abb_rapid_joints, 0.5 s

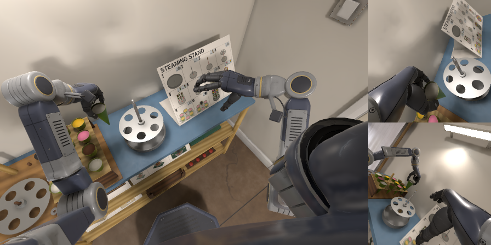R joints 84 23 -48 112 89 -90 -52, 410 -230 313, 35 45 -82, 50 65 57, 96, tips 15 -12 123, 21 106 124, 4 106 125, -13 107 122, -28 104 102. L joints -5 36 4 95 13 -97 -21, 549 134 254, -1 0 -100, -89 46 1, 29, tips 15 -16 124, 15 -75 125, 6 -44 69, -10 -41 61, -22 -40 56. Torso joints 646. Base. Camera 99 -25 734, 51 -19 -84, -34 -94 0
T_ROB_R: MoveAbsJ [83.6,23.2,-48.4,112.4,89.2,-90.5,-51.8], vmax, fine, tool0;
T_ROB_R: g_MoveTo 96.0;
T_ROB_R: Set_thumb [14.9,-12.0,123.1];
T_ROB_R: Set_index [21.1,105.7,124.2];
T_ROB_R: Set_middle [4.0,106.3,125.3];
T_ROB_R: Set_ring [-12.5,106.7,121.6];
T_ROB_R: Set_little [-28.1,104.4,102.2];
T_ROB_L: MoveAbsJ [-4.7,36.0,4.3,94.9,13.3,-97.2,-21.4], vmax, fine, tool0;
T_ROB_L: g_MoveTo 29.0;
T_ROB_L: Set_thumb [15.4,-15.5,124.1];
T_ROB_L: Set_index [15.2,-75.2,125.2];
T_ROB_L: Set_middle [6.0,-43.8,68.7];
T_ROB_L: Set_ring [-9.8,-41.0,61.1];
T_ROB_L: Set_little [-21.6,-40.2,55.5];
Set_torso [646.3];
Set_base [0.0,0.0,0.0];

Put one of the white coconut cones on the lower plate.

T_ROB_R: MoveAbsJ [83.7,23.1,-48.3,112.5,89.3,-90.5,-51.8], vmax, fine, tool0;
T_ROB_L: MoveAbsJ [-11.8,40.0,0.9,82.7,9.2,-86.8,-14.1], vmax, fine, tool0;
T_ROB_L: g_MoveTo 13.6;
T_ROB_L: Set_thumb [15.8,-19.8,123.7];
T_ROB_L: Set_index [15.6,-71.2,124.7];
T_ROB_L: Set_middle [6.0,-43.8,69.4];
T_ROB_L: Set_ring [-9.9,-40.7,61.7];
T_ROB_L: Set_little [-21.3,-40.3,55.6];
